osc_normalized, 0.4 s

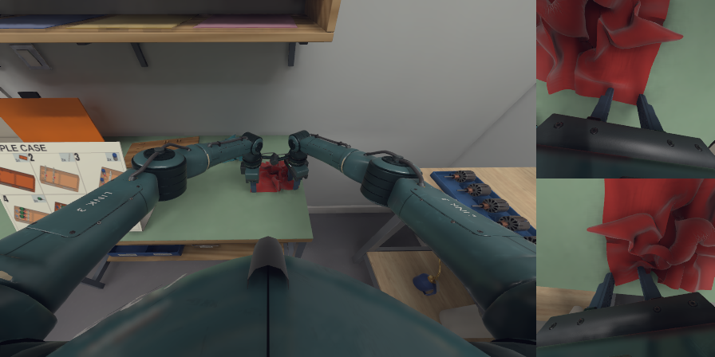R 593 -103 14, 0 1 -100, 94 35 0, 41. L 580 57 14, -1 1 -100, -100 1 1, 41. Base. Head 0 48. Camera 107 0 577, 67 0 -74, 0 -100 0

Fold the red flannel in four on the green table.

[0.003, 0.000, 0.000, 0.002, -0.001, 0.004, 0.49, -0.001, -0.001, 0.005, -0.001, 0.003, 0.001, 0.49, 0.000, 0.000, 0.000, 0.000, 0.000]
